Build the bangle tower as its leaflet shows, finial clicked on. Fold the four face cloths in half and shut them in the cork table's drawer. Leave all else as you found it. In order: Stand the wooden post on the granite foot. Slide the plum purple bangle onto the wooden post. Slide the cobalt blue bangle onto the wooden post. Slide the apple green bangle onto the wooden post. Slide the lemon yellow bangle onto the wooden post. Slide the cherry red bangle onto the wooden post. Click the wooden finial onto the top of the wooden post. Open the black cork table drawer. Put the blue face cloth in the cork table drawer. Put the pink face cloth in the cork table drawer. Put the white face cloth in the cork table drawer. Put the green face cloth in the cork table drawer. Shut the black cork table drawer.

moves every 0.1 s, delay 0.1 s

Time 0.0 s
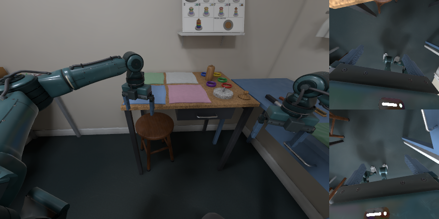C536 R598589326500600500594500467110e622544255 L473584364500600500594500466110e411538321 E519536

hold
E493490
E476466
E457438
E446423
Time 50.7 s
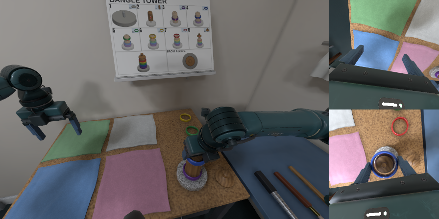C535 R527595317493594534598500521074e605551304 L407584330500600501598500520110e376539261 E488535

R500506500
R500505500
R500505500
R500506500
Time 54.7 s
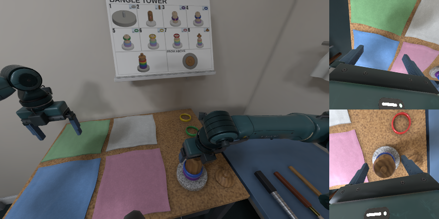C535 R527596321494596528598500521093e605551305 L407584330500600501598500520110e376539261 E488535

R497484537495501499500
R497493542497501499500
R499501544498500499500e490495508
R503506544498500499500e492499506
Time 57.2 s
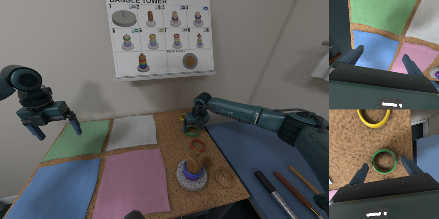C535 R540623377496598520598500521093e593559311 L407584330500600501598500520110e376539261 E488535

R500506500
R500506500
R500506500
R500506500
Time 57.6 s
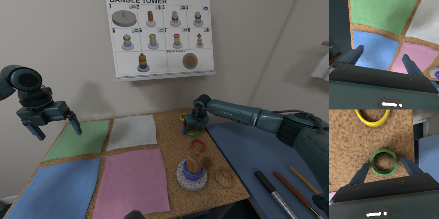C535 R540626377496598520598500521093e592560311 L407584330500600501598500520110e376539261 E488535

R500506500
R500500500
hold
hold
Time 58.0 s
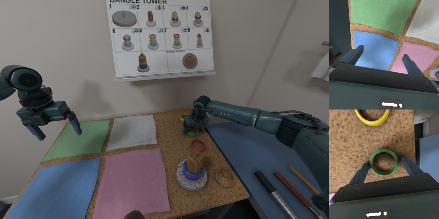C535 R540626377496598520598500521092e592561311 L407584330500600501598500520110e376539261 E488535

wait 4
R500499500
hold
R500499500
hold
hold
R500500500500500500496
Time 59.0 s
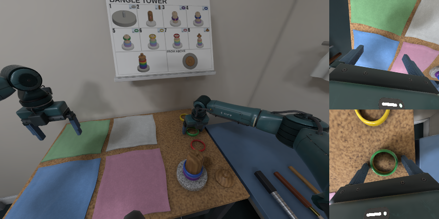C535 R540626377496598520598500521093e592561311 L407584330500600501598500520110e376539261 E488535

hold
R500500500500500500496
hold
R500500500500500500496
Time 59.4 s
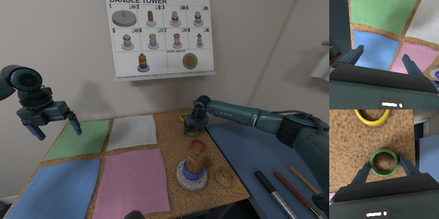C535 R540626377496598520598500521085e592561311 L407584330500600501598500520110e376539261 E488535

hold
R500500500500500500496
hold
R500500500500500500496
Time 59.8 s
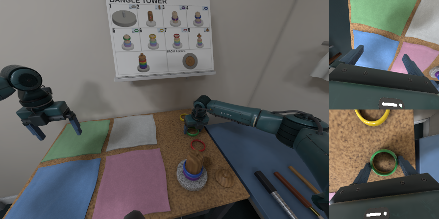C535 R540626377496598520598500521077e592561311 L407584330500600501598500520110e376539261 E488535

hold
R500500500500500500496
hold
R500500500500500500496
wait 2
R501490498
R501480495
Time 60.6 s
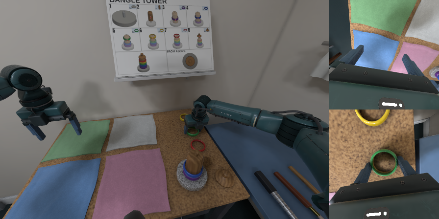C535 R540626376496598520598500521074e593560311 L407584330500600501598500520110e376539261 E488535

R499468490
R497463483500499500500
R494461477
R492464473
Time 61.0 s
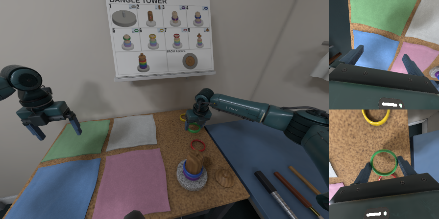C535 R539612371496598521598500521074e598554309 L407584330500600501598500520110e376539261 E488535

R490466470
R489467469
R489469467
R489471466
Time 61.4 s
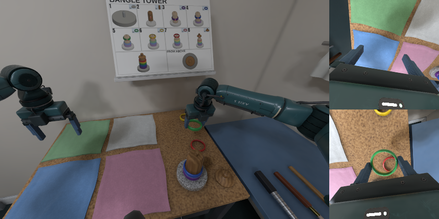C535 R535597358496598521598500521074e601549308 L407584330500600501598500520110e376539261 E488535

R490473464
R490477462
R492483458
R493489455
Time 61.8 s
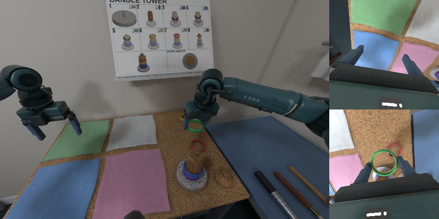C535 R530586343495598521598500521074e603546307 L407584330500600501598500520110e376539261 E488535

R494495455
R495500455
R497504460
R498506468
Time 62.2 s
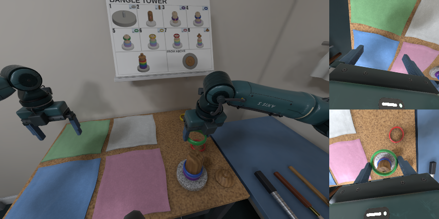C535 R528585324495598521598500521074e604546306 L407584330500600501598500520110e376539261 E488535

R499509480
R500510488
R501507495e503499498
hold
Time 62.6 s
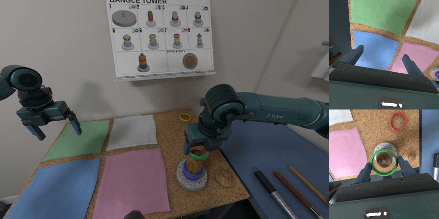C535 R528588316496598520598500521074e604547305 L407584330500600501598500520110e376539261 E488535

hold
hold
R500501500
R500503500
R499505500
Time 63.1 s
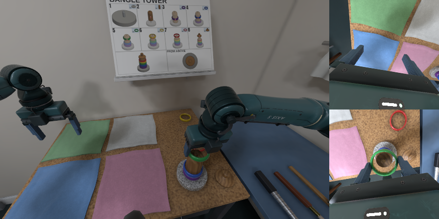C535 R528589316495598520598500521074e605546305 L407584330500600501598500520110e376539261 E488535

R499506500
R500506500
R500506499
R500506500500501500500
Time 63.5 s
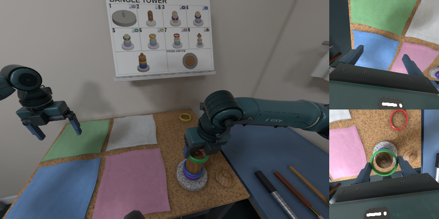C535 R528591316495598520598500521074e605548305 L407584330500600501598500520110e376539261 E488535

R500506500
R500506500
R500506500
R500505500
